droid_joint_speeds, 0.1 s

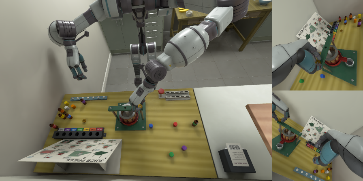R joints 40 68 -16 131 60 -89 43, 538 -351 368, 3 0 -100, 100 0 3, 41, tips 21 27 153, 34 89 154, 9 88 155. L joints 110 31 -116 98 84 -36 26, 709 -16 241, 0 0 -100, -69 72 0, 16, tips 24 -38 153, 33 -72 154, 8 -76 154. Torso joints 571. Base. Camera 1045 54 899, -55 -12 -82, -2 99 -13

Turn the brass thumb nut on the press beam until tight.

[0.02, -0.01, -0.01, -0.01, -0.01, -0.01, 0.00, 0.66, 0.000, 0.000, 0.000, 0.000, 0.000, 0.000, 0.000, 0.000, 0.000, -0.56, 0.12, 0.75, -0.34, 0.91, -0.44, -2.07, 0.99, 0.000, 0.000, 0.000, 0.000, 0.000, 0.000, 0.000, 0.000, 0.000, -0.001, 0.000, 0.000, 0.00]
